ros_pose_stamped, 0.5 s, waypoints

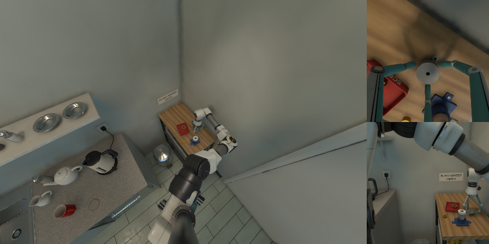R 226 -674 19, 0 0 -100, -93 36 0, 67, tips 0 -40 200, 34 19 199, -34 19 200. Base. Camera 6 -72 1197, 28 -44 -85, -85 -53 0
pose: {position: {x: 0.2264, y: -0.6738, z: 0.0192}, orientation: {x: 0.567, y: -0.824, z: 0.003, w: 0.000}}
gripper: {position: 0.0666}
thumb: {thumb_x: 0.0000, thumb_y: -0.0400, thumb_z: 0.1996}
index: {index_x: 0.0344, index_y: 0.0195, index_z: 0.1993}
middle: {middle_x: -0.0344, middle_y: 0.0195, middle_z: 0.1997}
base: {forward: 0.0000, left: 0.0000, turn_left: 0.000}

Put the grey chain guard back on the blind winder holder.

pose: {position: {x: 0.2264, y: -0.6739, z: 0.0193}, orientation: {x: 0.567, y: -0.824, z: 0.003, w: 0.000}}
gripper: {position: 0.0379}
thumb: {thumb_x: 0.0000, thumb_y: -0.0289, thumb_z: 0.1997}
index: {index_x: 0.0261, index_y: 0.0152, index_z: 0.1994}
middle: {middle_x: -0.0239, middle_y: 0.0141, middle_z: 0.1998}
base: {forward: 0.0000, left: 0.0001, turn_left: 0.000}
